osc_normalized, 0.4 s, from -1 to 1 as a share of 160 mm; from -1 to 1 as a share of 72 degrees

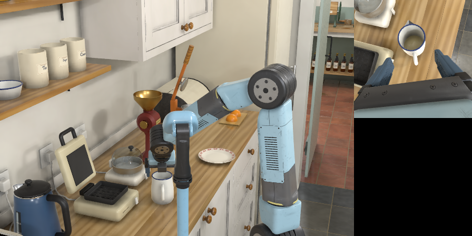R 344 471 1076, 52 23 -82, 40 -91 0, 94. Camera -1125 -168 1855, 88 34 -33, 36 -93 -1

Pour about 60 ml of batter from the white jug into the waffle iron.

[-0.001, -0.003, -0.103, -0.021, 0.052, 0.007, -0.40]
